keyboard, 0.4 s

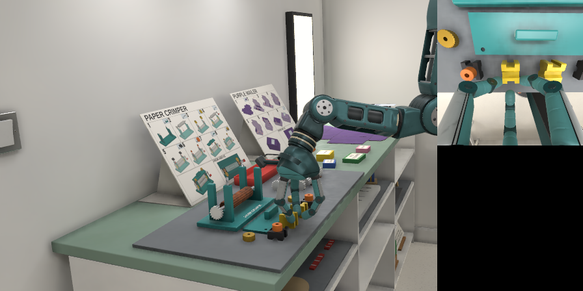R 160 374 1019, 0 100 0, 86 0 51, 26, tips 0 -24 152, 24 14 153, -11 6 148. Base. Camera 1277, -1 19 98, 100 7 0

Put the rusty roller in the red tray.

> z8 thumb 0 -2 -1 index 2 1 0 middle -7 4 2
